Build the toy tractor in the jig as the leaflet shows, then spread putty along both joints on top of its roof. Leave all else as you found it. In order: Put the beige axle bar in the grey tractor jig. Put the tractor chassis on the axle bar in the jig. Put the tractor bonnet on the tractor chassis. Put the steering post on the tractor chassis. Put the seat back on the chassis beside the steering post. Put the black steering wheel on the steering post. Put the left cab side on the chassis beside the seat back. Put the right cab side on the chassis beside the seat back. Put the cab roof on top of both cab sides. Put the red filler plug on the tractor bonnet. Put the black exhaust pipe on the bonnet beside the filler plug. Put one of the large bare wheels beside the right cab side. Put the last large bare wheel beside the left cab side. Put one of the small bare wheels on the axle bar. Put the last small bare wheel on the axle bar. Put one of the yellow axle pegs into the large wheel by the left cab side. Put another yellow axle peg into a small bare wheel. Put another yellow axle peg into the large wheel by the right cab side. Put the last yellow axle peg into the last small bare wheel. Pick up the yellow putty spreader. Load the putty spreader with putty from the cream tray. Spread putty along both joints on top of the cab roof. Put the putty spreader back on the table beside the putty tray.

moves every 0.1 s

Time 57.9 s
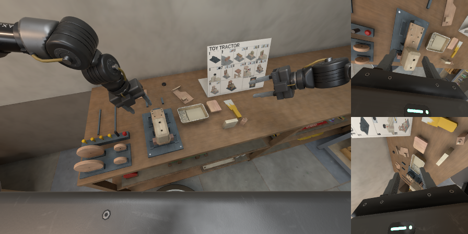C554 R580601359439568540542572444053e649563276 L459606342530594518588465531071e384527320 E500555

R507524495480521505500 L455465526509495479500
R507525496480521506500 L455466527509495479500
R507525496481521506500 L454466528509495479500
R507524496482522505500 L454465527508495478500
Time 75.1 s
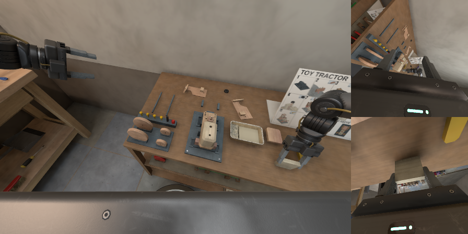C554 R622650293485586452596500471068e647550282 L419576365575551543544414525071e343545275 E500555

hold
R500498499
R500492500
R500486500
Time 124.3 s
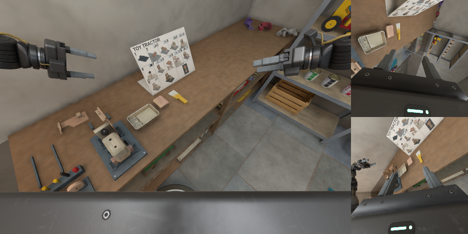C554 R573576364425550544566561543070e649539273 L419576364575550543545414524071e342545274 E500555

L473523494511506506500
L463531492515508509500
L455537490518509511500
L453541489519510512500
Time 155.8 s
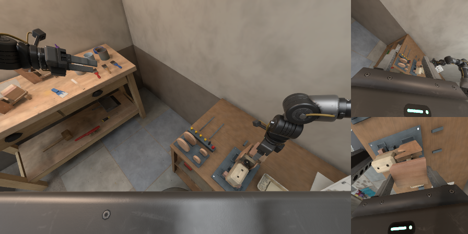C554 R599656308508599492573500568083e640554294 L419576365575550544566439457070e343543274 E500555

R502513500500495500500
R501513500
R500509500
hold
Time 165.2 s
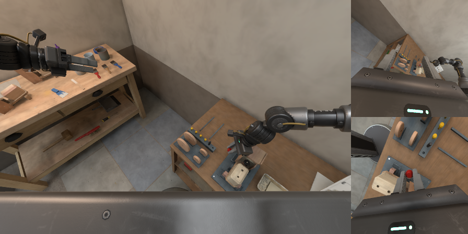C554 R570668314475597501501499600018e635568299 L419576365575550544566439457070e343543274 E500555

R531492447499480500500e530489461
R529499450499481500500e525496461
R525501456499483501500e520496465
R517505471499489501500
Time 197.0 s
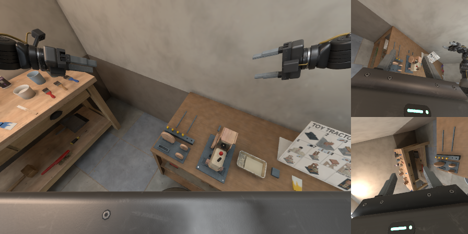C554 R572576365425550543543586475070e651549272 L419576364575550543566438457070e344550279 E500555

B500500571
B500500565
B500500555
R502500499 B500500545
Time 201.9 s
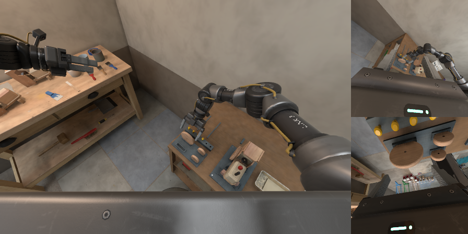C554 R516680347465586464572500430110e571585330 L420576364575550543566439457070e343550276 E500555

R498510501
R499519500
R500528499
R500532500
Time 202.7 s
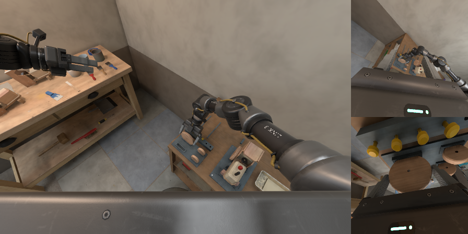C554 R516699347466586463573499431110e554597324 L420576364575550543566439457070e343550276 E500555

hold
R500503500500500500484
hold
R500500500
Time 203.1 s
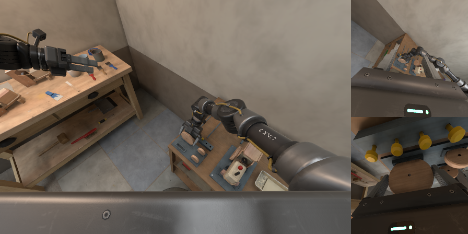C554 R515701347466586463573499431108e551599323 L420576364575550543566439457070e343550276 E500555

hold
hold
hold
R500498500
R500493500
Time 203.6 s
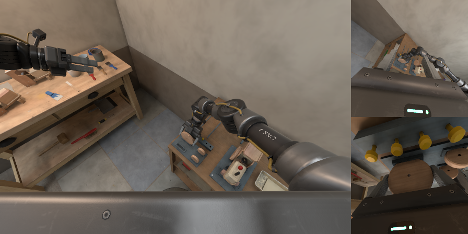C554 R516701347466587463573499431105e551599323 L420576364575550543566438457070e343550276 E500555

R500486500
R501482500
R502480500
R508482498499502500500
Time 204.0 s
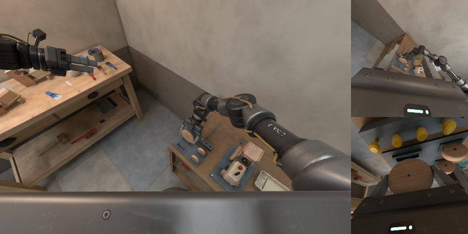C554 R516695347466587464572499431105e559594326 L420576364575550543566438457070e343550276 E500555

R514483498499504500500
R520478504498512500500
R520471514497519500500
R512471527498526500500
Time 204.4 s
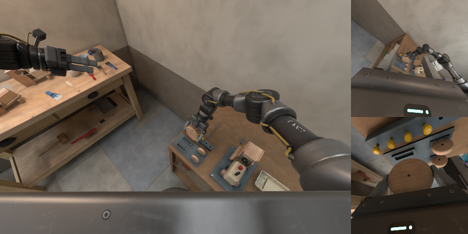C554 R522686349461586467561497421105e575590327 L420576364575550543566438457070e343550276 E500555

R500478536499529500500
R496487539499531499500
R499492538500529499500
R502496524500519499500
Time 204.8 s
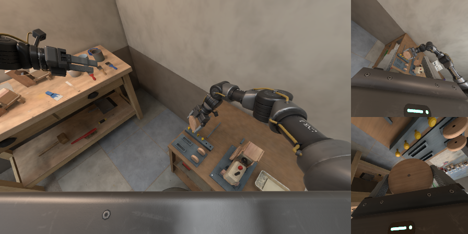C554 R523679364452586484524496403105e581589326 L420576364575550543566438457070e343550276 E500555

hold
R501500501
hold
hold
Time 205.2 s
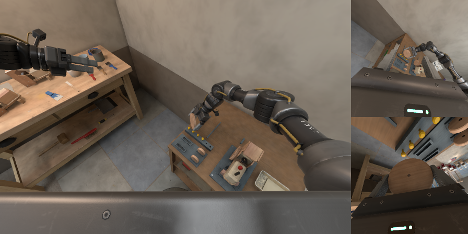C554 R523679367451587488518496402105e581589326 L420576364575550543566439457070e342550276 E500555

R519499510501511499500
R539499519501522497500
R559500517501524496500
R564500507501519497500e550497481
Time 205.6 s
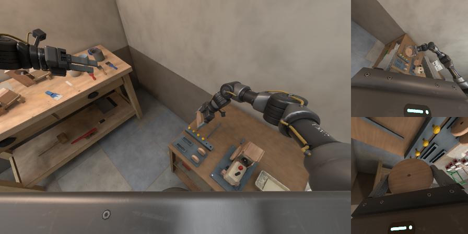C554 R536679372453588499495496400105e593590322 L420576364575550543566438457070e343550275 E500555

R569501497502515497500e554495477
R569501490501512496500
R566501485501509497500
R564501482501507497500
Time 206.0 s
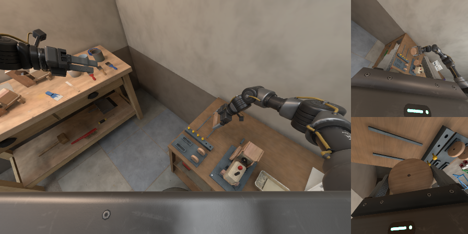C554 R563679369458590509477499403105e613588312 L420576364575550543566438457070e343550276 E500555

R562502479501505497500
R562502478501505497500
R562503474501505498500
R562503471501504498500
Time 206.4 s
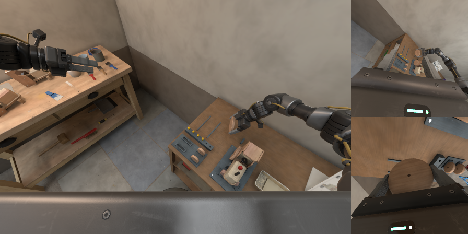C554 R588680360462592513470502405105e628586299 L420576364575550543566438457070e343550276 E500555

R560503468501504498500
R557503466501505499500
R555505462501505499500
R552506458501506500500e526487460
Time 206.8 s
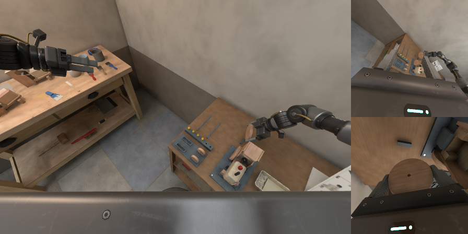C554 R611682347465592517464503407105e641582284 L420576364575550543566438457070e343550276 E500555

R546508453501507500500
R536508449501509501500
R520511444501511503500
R503513442502513504500
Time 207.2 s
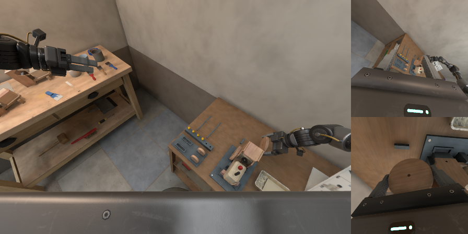C554 R626685327466591522453504412105e649577266 L420576364575550543566439456070e343550276 E500555

R481515445502515506500
R465513453502515507500
R458512463501514506500
R462510475500512505500
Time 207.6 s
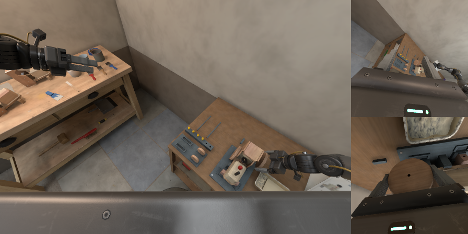C554 R615691307465588532436502423105e652576254 L420576364575550543566439456070e343550276 E500555

R473508487500507504500
R485506496500503502500
R493507502
R495509504
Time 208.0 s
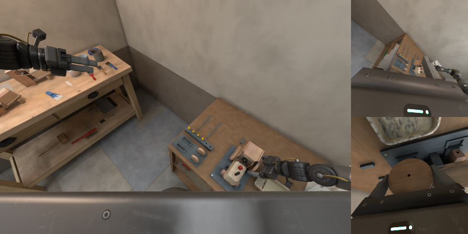C554 R607694304464587534431499428105e651579254 L420576364575550543566439457070e343550276 E500555

R497507503
hold
hold
hold
R500499500
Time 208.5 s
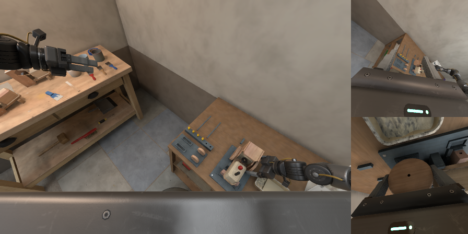C554 R607696305464587534431500428105e651581254 L420576364575550543566439457070e343550276 E500555

R499500502
R497501504501500500500
R496502505
R497503503
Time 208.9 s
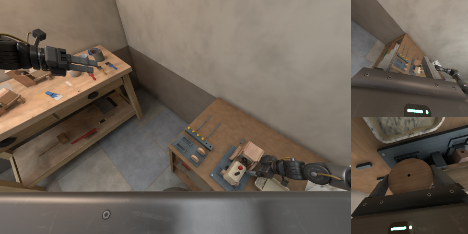C554 R606696306464587534431500428105e650582255 L420576364575550543566439457070e343550276 E500555

R499504501
R499505501500501500500
R499506500
R499506501e498504505
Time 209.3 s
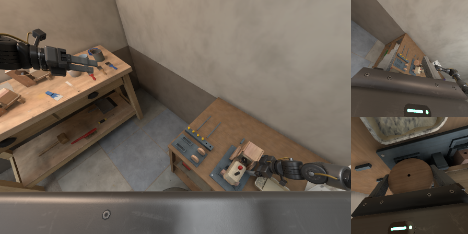C554 R605698307464587534431500428105e649584256 L420576364575550543566439457070e343550276 E500555

R499506501
R500506501
R500506500
R500500500
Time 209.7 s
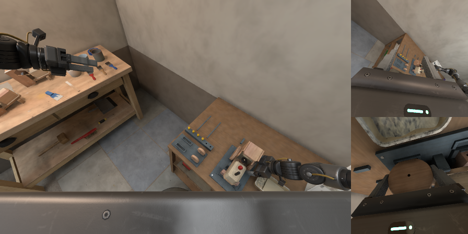C554 R605700307464587535430500428105e649585257 L420576364575550543566439456070e343550276 E500555

hold
R500500500
hold
hold
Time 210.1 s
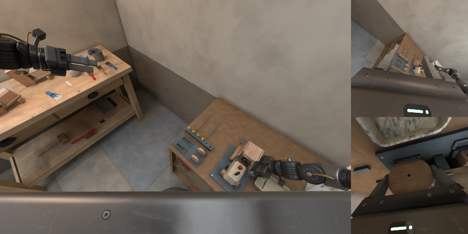C554 R605700307464587534430500428105e649585257 L420576364575550543566439457070e343550276 E500555

hold
R500500500500500500510
hold
hold
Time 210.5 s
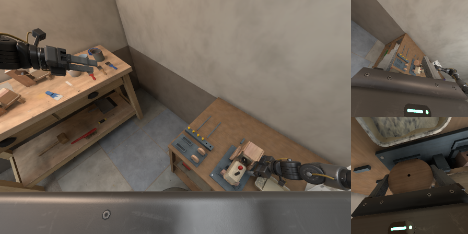C554 R605700307464587535430500428109e649585257 L420575364575550543566439457070e343550276 E500555

hold
hold
R502496498
R505490495
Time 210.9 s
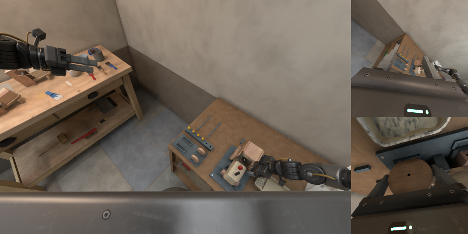C554 R606699306464587535430500428110e649585256 L420576364575550543566439457070e343550276 E500555

R511480489
R517469484
R519464481
R518465482
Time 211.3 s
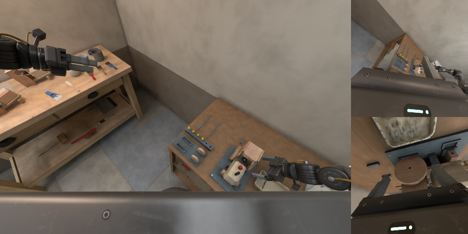C554 R612687300465587534430500428110e653573251 L420575364575550543566439456070e343550276 E500555

R512474486
R506484492501499500500
R496488489503497501500
R488485480505495501462
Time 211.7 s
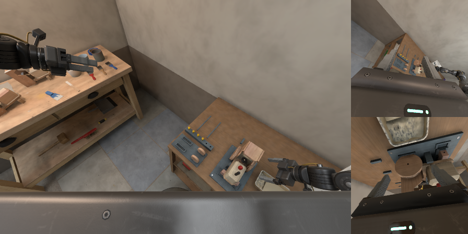C554 R613680295463586536432502427110e655564246 L420576364575550543566438457070e343550275 E500555

R476479469508492501500
R466473462511488501500
R455472463513484501500
R446476471513480501500
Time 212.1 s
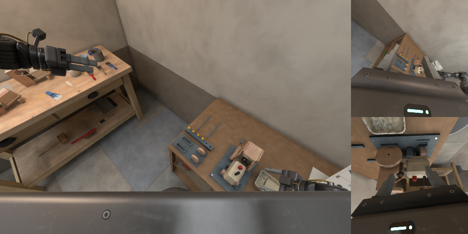C554 R599669281456580541446513417073e656558242 L420575365575550543566439456070e343550276 E500555

R438484483512477499500
R434491495510474498500
R435500507507473496500
R436506515505473494500
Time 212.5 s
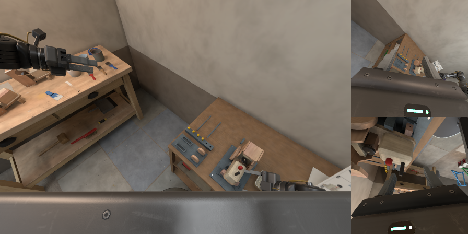C554 R573667280446577533479526406072e655567244 L420575364575550543566439457070e343550276 E500555

R437512521503473492500e484553539
R440515524501473491500e477554553
R444518528500473489500e466552569
R447520531498473487500
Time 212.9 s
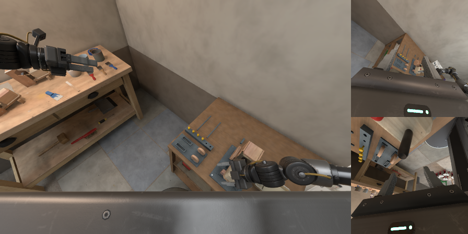C554 R549673290447584515519528406072e646588264 L420575364575550543566439457070e343550276 E500555

R451520534497473485500
R457521535496474484500
R465522536495475484500
R469523538493475483500
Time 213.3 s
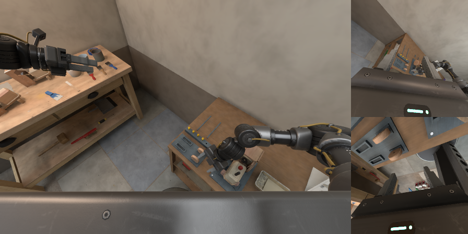C554 R534681302462592496552518416072e621599298 L420576364575550543566439457070e343550275 E500555

R476520537493479484500
R484516531494484487500
R493513520496490492500
R498512509
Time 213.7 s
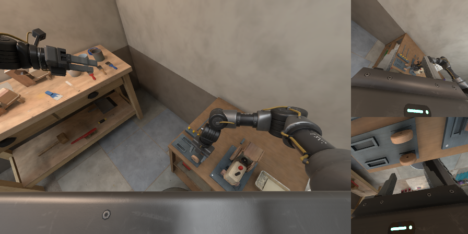C554 R527688315482596481573500431072e596599316 L420576364575550543566438457070e343550275 E500555

R501513501
R501514499
R500511499
hold
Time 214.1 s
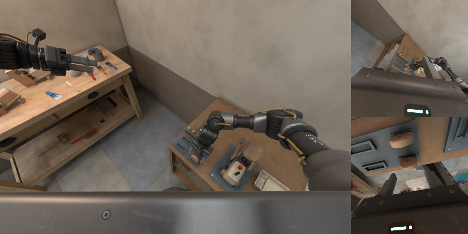C554 R527693315482596481573500431072e593601316 L420575364575550543566439457070e343550276 E500555

hold
hold
hold
R501506501500500499500
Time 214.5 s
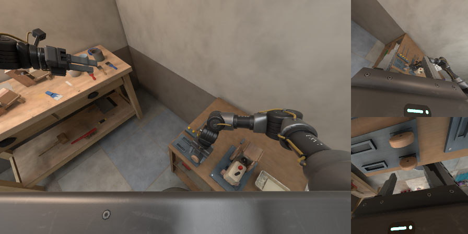C554 R527693315482596481573500431072e594602315 L420576364575550543566438457070e343550276 E500555

R500514501
R500520500
R500521500
R500522500
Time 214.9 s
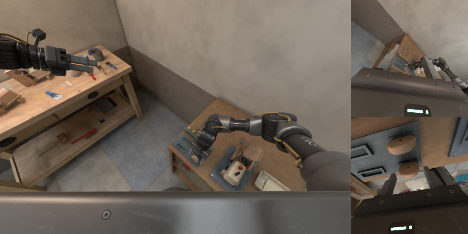C554 R527701315483597481573499431072e591605314 L420576364575550543566438457070e343550276 E500555

R500520500501500500500
R501516499
R500511500
hold
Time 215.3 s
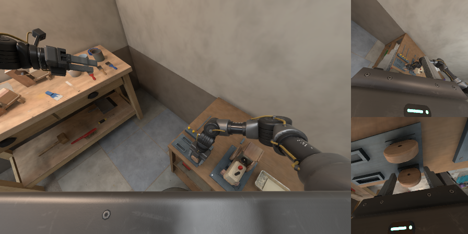C554 R527707316483597481573500431072e589608313 L420575364575550543566439457070e343550276 E500555

R499502500500500500472
R500500500
hold
hold
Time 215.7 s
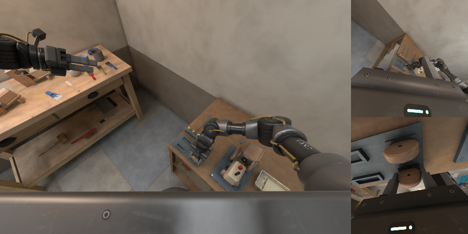C554 R527707316483597481573500431055e589608313 L420576364575550543566439457070e343550276 E500555

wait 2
R500498500
R500493500
R500487500e505491505
R501482499500499500500
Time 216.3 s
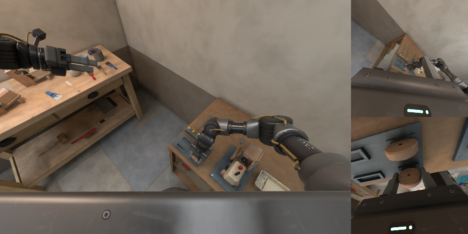C554 R527705316483597482573500431055e590607313 L420576364575550543566439457070e343550276 E500555

R503482499500497500500
R508487496501491500500
R513494495502484499500
R518498492503477499500
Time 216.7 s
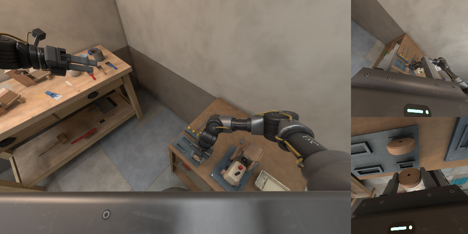C554 R530699314485597481580501440055e592603315 L420575364575550543566438457070e343550276 E500555

R521498491503473499500
R523498490503472499500
R523498490503471499500
R523498490502471498500
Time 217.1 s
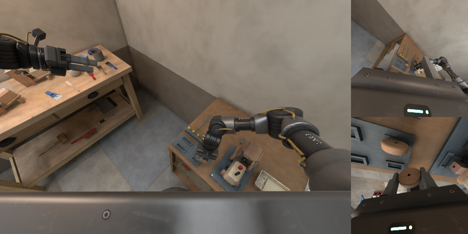C554 R538699311494598482597501475055e595600316 L420575364575550543566439457070e343550276 E500555

R522498491501471498500
R522498490500472498500
R522498491499471499500e502490505
R523498490499471499500e502490505
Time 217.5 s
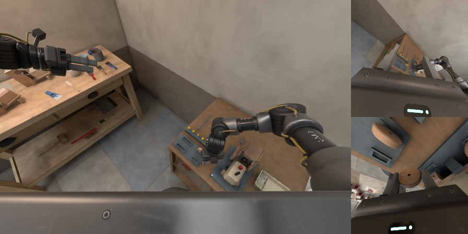C554 R546698307502598482600499510055e596596318 L420575364575550543566438457070e343550276 E500555

R523498490498471498500
R523497490498471498500
R522497491497471498500
R521498491497474499500
